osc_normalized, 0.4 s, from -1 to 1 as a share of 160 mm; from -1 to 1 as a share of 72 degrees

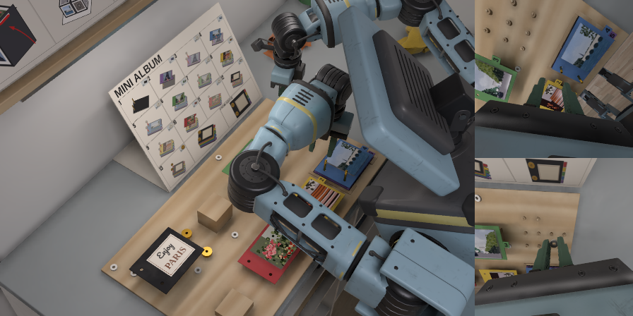R 579 -164 117, 0 -1 -100, 27 -96 1, 15. L 411 -68 111, 2 3 -100, -97 -25 -2, 34. Base. Camera 15 846 1224, 37 -53 -76, -82 -58 0

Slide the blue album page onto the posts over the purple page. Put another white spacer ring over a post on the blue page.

[-0.124, 0.056, -0.006, 0.000, 0.000, 0.112, 0.82, 0.472, 0.427, 0.009, -0.006, -0.003, 0.356, 0.50, 0.000, 0.000, 0.000]
